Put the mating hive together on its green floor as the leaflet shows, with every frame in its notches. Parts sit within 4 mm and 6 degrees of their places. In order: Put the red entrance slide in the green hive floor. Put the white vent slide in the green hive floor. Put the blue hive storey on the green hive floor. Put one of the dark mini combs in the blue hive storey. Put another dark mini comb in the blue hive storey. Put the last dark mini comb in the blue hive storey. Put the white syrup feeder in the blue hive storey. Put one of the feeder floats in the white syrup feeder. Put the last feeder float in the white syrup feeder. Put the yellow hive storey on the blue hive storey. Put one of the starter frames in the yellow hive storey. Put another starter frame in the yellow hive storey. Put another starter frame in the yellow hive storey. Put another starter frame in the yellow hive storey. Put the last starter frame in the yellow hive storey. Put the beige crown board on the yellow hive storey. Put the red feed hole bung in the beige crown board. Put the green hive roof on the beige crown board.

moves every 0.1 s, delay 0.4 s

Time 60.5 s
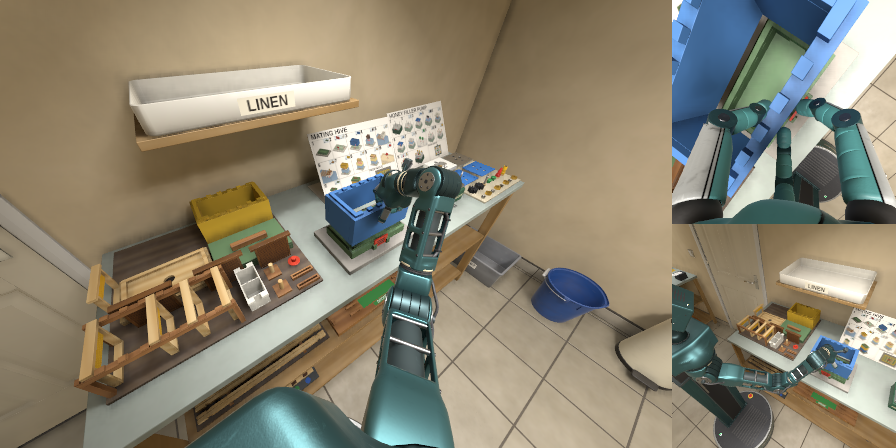C542 R537607383493590542560538429032t500477655i521512654m478513654e536611305 E555542

R498502498
R498507499
R500511499
R501513499
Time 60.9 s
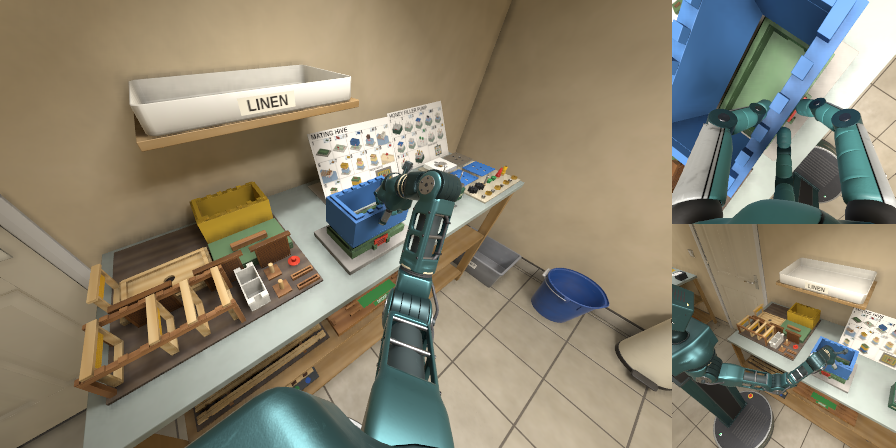C542 R537609382494590542559537429032t500477655i521512654m478513654e536612304 E555542

R501510499
R500506499
hold
hold
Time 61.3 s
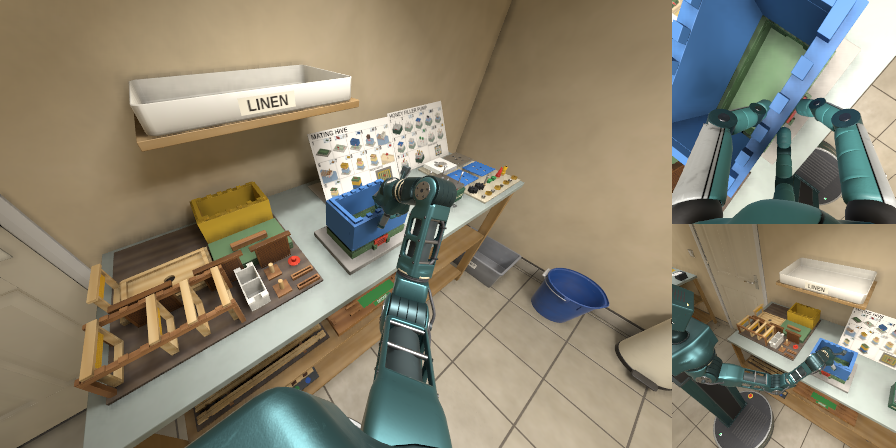C542 R537613382495590542559537428032t500477655i521512654m478513654e535614303 E555542

hold
R499503500499500500500t500506498i498499499m502499499
Rt500501500i500500501m500500501
R500503500500500500500t500499500i501501500m499501500
Rt500499499i502501500m498501500
